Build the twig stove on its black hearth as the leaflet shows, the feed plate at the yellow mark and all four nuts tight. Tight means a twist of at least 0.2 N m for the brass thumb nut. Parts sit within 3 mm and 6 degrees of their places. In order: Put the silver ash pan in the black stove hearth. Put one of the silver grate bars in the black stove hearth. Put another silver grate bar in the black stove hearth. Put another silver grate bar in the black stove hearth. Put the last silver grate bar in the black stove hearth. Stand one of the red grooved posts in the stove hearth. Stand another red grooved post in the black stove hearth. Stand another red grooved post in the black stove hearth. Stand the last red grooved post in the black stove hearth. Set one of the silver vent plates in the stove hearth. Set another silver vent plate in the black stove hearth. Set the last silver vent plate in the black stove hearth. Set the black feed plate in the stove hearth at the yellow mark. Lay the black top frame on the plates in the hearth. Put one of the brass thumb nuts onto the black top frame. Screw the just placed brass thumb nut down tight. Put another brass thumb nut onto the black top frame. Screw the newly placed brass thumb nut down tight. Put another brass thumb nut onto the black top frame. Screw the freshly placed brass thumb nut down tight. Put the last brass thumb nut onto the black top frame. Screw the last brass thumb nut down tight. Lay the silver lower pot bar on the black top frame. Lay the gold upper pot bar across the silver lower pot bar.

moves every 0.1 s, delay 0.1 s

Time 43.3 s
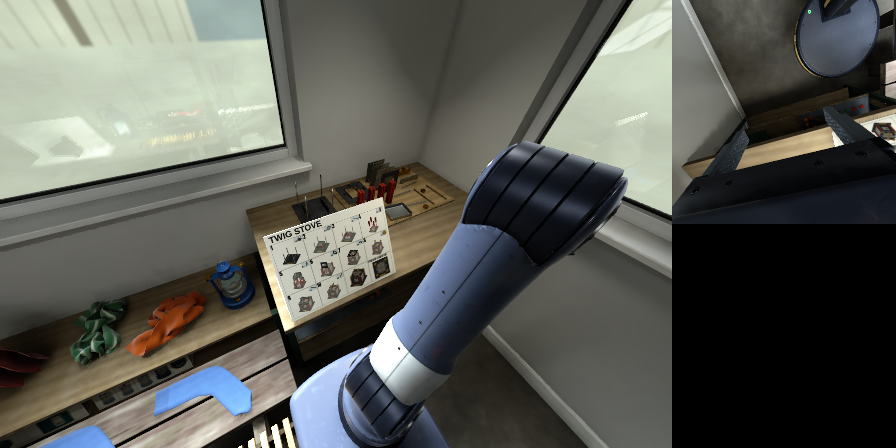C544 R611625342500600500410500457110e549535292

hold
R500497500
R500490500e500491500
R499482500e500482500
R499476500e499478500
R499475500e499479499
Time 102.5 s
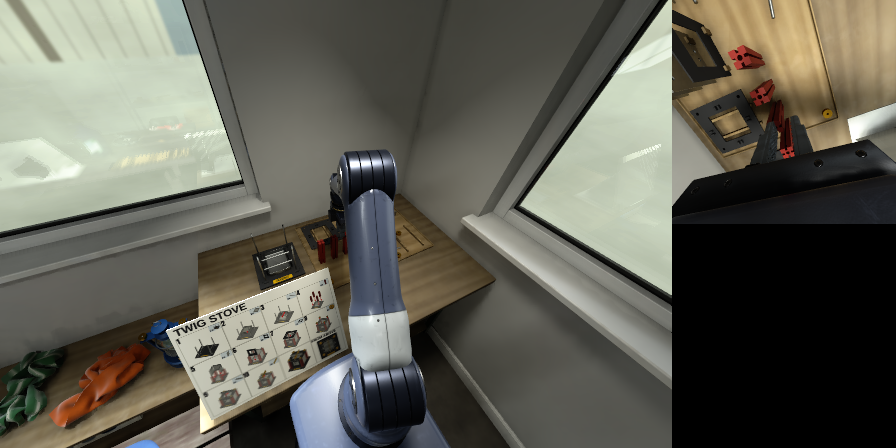C544 R510665406500600499535500406022e518557337

R552512510500502500500
R550512510500502500500
R549512509500502500500
R550512509500502499500
R551514510500502499500
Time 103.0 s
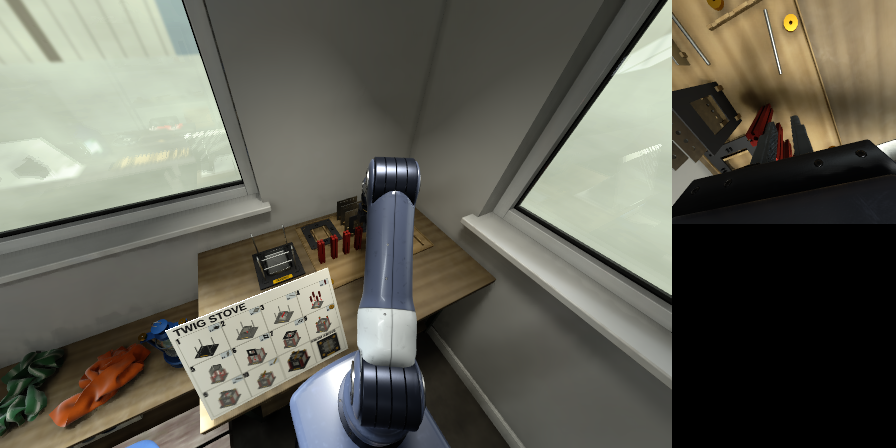C544 R538672411500600499531499405022e532565343

R547519509501502500500
R542527508501502500500
R531535506
R520540504500501499500
R510533501
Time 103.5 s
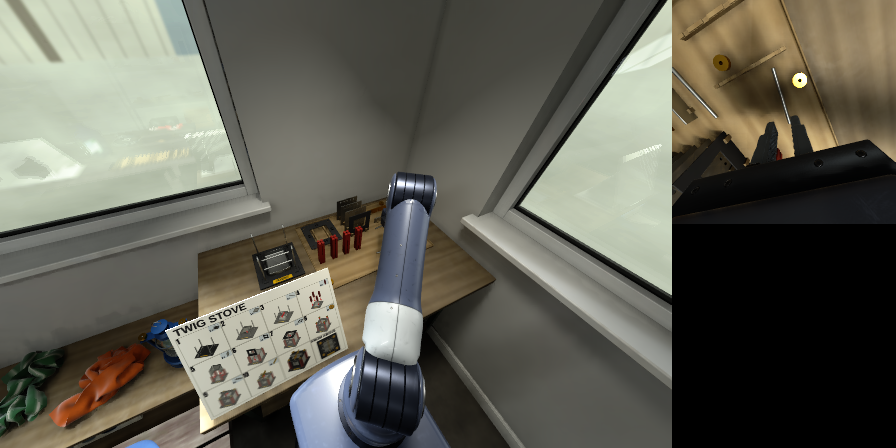C544 R560687416500600499528499404022e543580350

R503521500
R501510499
hold
hold
hold
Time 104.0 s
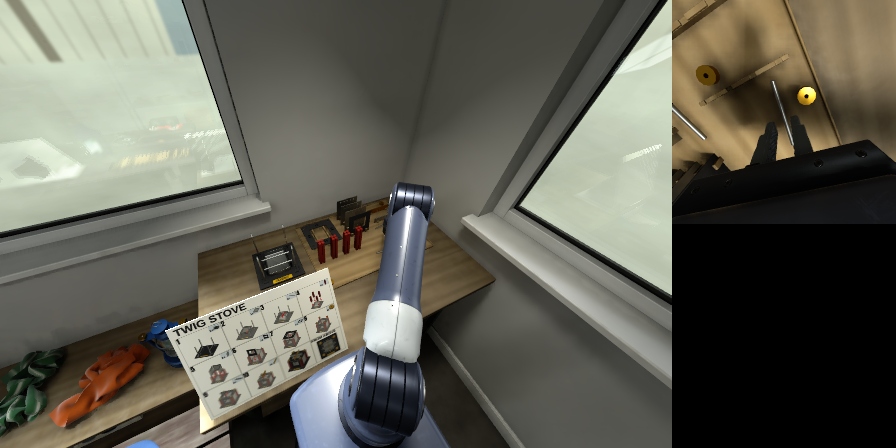C544 R562696416500600500527499404022e544584352

hold
hold
R499499499
R498498499
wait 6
R500504500
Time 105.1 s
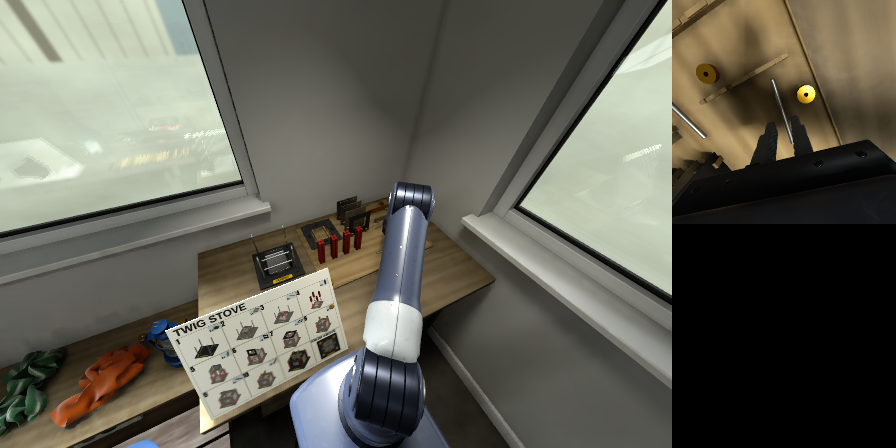C544 R561695416501600500527499404022e544583351

R500510499
R500515499
R500517499
R500516499
R500512499
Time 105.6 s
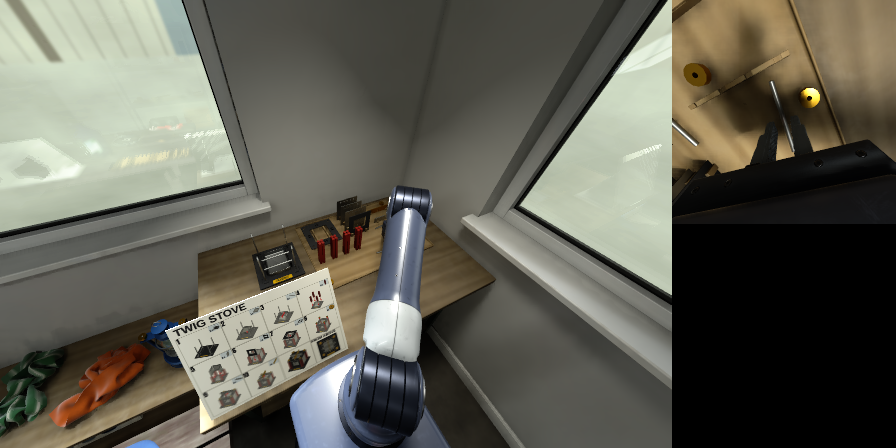C544 R561702416500600499527499404022e544589354

hold
hold
R500499500500500501478
hold
hold
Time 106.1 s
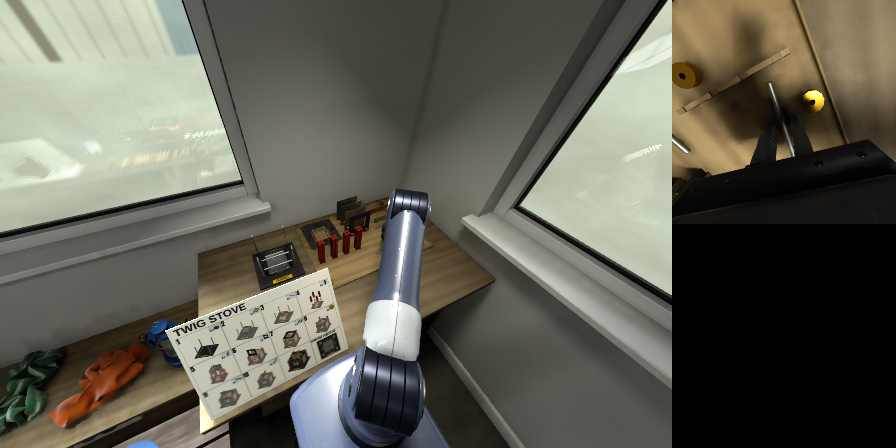C544 R561705416500600499527499404017e545590354

hold
hold
hold
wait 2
R500491499
R500480499
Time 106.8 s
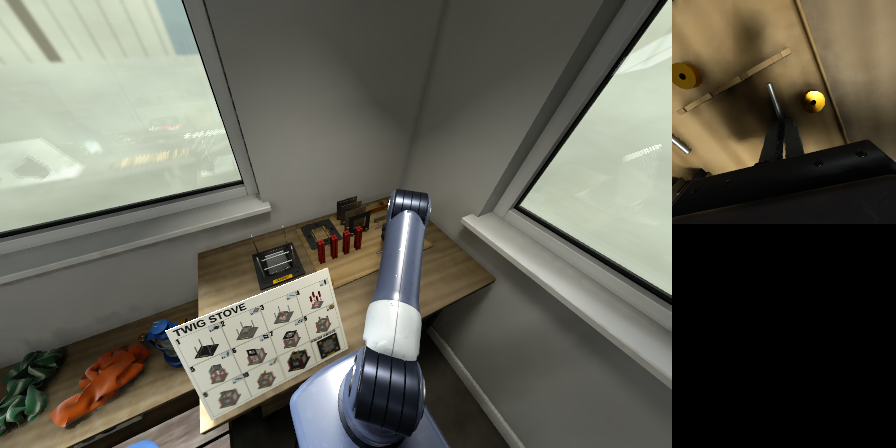C544 R561704416500600499527499404007e545589354

R500465498
R499453498
R496447498500499500500
R491447498
R479452497
